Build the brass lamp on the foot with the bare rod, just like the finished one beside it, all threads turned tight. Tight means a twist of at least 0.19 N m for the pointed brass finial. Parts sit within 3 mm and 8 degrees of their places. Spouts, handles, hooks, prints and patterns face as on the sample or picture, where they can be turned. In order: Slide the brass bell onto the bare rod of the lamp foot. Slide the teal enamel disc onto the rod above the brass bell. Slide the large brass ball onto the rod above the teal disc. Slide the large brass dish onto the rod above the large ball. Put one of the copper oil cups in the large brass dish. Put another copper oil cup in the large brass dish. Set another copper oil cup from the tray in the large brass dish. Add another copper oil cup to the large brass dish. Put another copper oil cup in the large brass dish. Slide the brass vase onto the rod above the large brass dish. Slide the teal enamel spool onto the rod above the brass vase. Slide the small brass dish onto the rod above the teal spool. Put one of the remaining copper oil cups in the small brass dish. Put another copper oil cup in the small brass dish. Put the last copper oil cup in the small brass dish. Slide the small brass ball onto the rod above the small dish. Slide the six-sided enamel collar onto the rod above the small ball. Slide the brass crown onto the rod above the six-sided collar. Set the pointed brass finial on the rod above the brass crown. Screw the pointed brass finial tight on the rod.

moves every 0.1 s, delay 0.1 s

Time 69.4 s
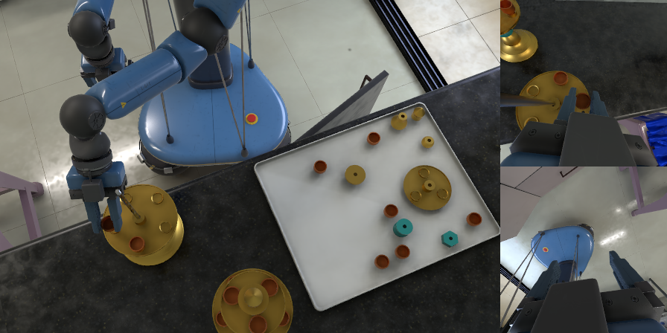C569 R409768409500600500400500491094e403727487 L428727306506577436400500491029e471704405

L501507500
L500507500
L500505500
L500504500500500499500
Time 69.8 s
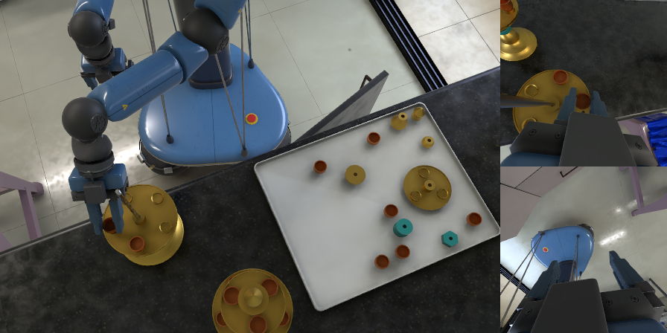C569 R409768409500600500400500491094e403727487 L428729305506576436400500490029e472704405

L500504500
L500503500
hold
hold
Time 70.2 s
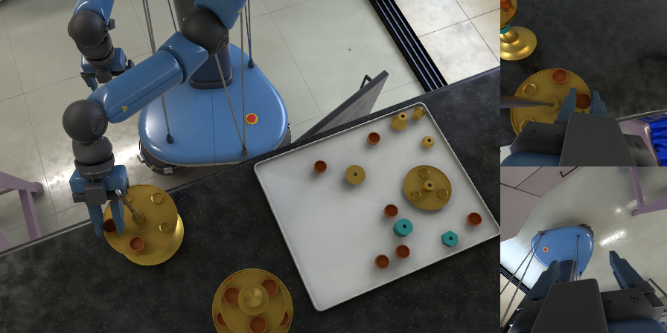C569 R409768409500600500400500491094e403727487 L428731305507576436400501490029e472704405

hold
L500500500500500500512
hold
hold
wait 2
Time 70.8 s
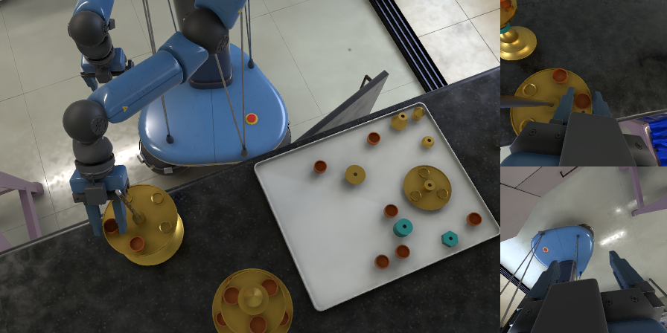C569 R409768409500600500400500491094e403727487 L428731305507576436400501490041e472704405

hold
L500495501
L500487501
L498480507
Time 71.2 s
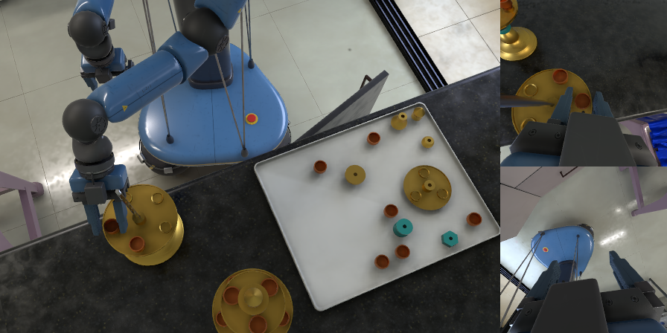C569 R409768409500600500400500491094e403727487 L428730306507576436400501490041e472704405

L496477519
L498481533
L504489544
L516498547500500500500
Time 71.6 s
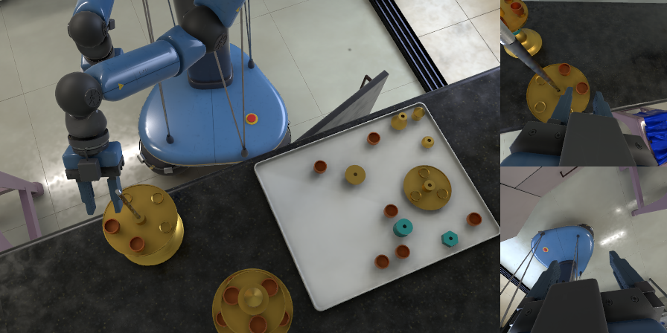C569 R409768409500600500400500491094e403727487 L427721316506576436400500491041e471707408

L531503542
L543507533
L550509524
L553509516
